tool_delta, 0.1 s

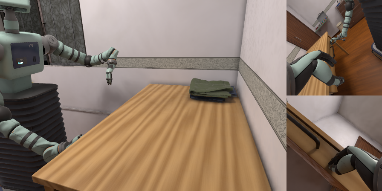R -247 463 713, 94 31 -11, 31 -95 -4, 0, tips 12 34 103, 18 41 105, 4 40 103. L -232 284 1178, 0 100 -1, 4 1 100, 44, tips 12 -11 104, 17 -68 105, 3 -67 105. Base. Camera 1160, -1 31 95, 100 4 0

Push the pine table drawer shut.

R497502509500500500500t500502499i500500500m499503502 L499500501500500500501t500500500i500500500m500500500 B500500500
